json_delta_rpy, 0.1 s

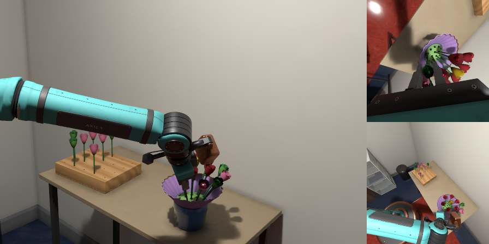R 420 -405 206, 51 5 -86, 65 63 42, 25. Base. Camera -539 -761 735, 88 34 -32, 38 -93 6

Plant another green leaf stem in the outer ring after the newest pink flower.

{"arm": {"position": {"x": 1.4, "y": 0.2, "z": -1.8}, "grip": 0.21}}
